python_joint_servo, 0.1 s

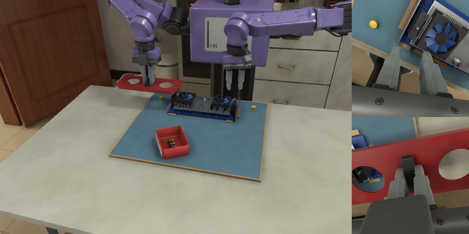R joints 148 52 40 117 -33 -94 75, 437 -244 114, 0 -1 -100, -1 -100 1, 15. L joints 115 36 80 116 -38 -103 -52, 400 69 105, 0 -1 -100, 31 -95 1, 30. Torso joints 633. Base. Camera 1385 178 610, -79 -27 -54, -29 95 -5
right.servo_j([2.579, 0.912, 0.703, 2.037, -0.577, -1.638, 1.310])
right.gripper.move(0.015)
left.servo_j([1.999, 0.622, 1.397, 2.025, -0.666, -1.796, -0.904])
left.gripper.move(0.030)
torso.move(0.633)
base.move(0.000, 0.000, 0.000)

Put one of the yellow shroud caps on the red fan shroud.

right.servo_j([2.483, 0.677, 0.824, 1.999, -0.530, -1.502, 1.402])
right.gripper.move(0.000)
left.servo_j([2.110, 0.719, 1.266, 2.101, -0.675, -1.712, -0.450])
torso.move(0.634)
